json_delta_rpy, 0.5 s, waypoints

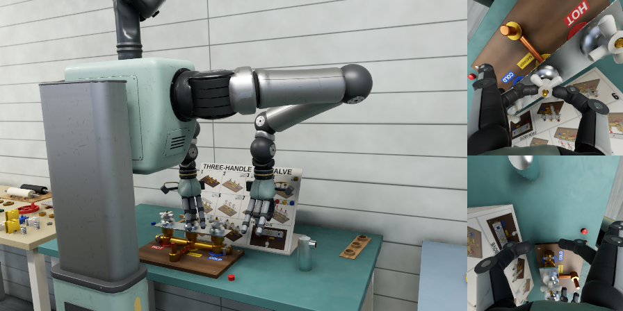R 315 -257 137, 1 0 -100, -100 0 -1, 39, tips 0 -29 129, 23 100 131, 0 27 131, -23 103 129. L 313 14 116, -3 -3 -100, 71 70 -4, 16, tips 0 18 128, 23 -87 141, 0 -16 129, -23 -78 145. Base. Camera -732 -697 545, 88 45 -17, 45 -89 -4

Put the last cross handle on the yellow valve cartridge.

{"right": {"position": {"x": -53.9, "y": 24.4, "z": -35.9}, "rotation": {"roll": -0.1, "pitch": 2.2, "yaw": 0.0}, "grip": 0.27, "thumb": {"thumb_x": 0.0, "thumb_y": 2.6, "thumb_z": -0.5}, "index": {"index_x": 0.0, "index_y": 2.0, "index_z": -2.0}, "middle": {"middle_x": 0.0, "middle_y": -2.0, "middle_z": -0.6}, "ring": {"ring_x": 0.0, "ring_y": 0.0, "ring_z": -1.0}}, "left": {"position": {"x": 0.3, "y": 0.3, "z": 0.4}, "grip": 0.15, "thumb": {"thumb_x": 0.0, "thumb_y": 1.0, "thumb_z": 0.0}, "index": {"index_x": 0.0, "index_y": -1.5, "index_z": -0.7}, "middle": {"middle_x": 0.0, "middle_y": -0.6, "middle_z": 0.5}, "ring": {"ring_x": 0.0, "ring_y": 0.1, "ring_z": 0.0}}}
